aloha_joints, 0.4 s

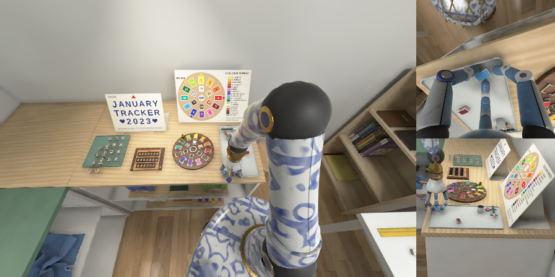R joints -40 29 -4 133 6 19 -36, 327 194 22, -1 0 -100, 40 92 -1, 29, tips 0 -23 146, 20 12 146, -20 11 146. Torso joints 532. Base. Camera 6 179 745, 52 22 -82, 39 -92 0
[-0.691, 0.509, -0.070, 2.314, 0.104, 0.328, -0.625, 0.21, 0.000, -0.023, 0.146, 0.020, 0.012, 0.146, -0.020, 0.011, 0.146, 0.532, 0.000, 0.000, 0.000]

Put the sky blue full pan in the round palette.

[-0.692, 0.510, -0.070, 2.315, 0.105, 0.326, -0.625, 0.15, 0.000, -0.019, 0.146, 0.017, 0.010, 0.146, -0.016, 0.009, 0.146, 0.532, 0.000, 0.000, 0.000]
